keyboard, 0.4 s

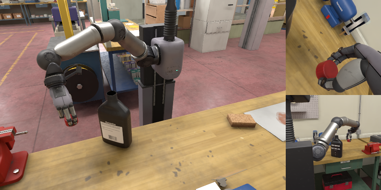R -245 376 466, 0 100 0, 48 0 -88, 35, tips 13 14 104, 20 62 106, 5 63 105, -8 37 47. Camera 547, -1 52 85, 100 1 0

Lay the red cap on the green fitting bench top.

> a4 f86 s1 x15
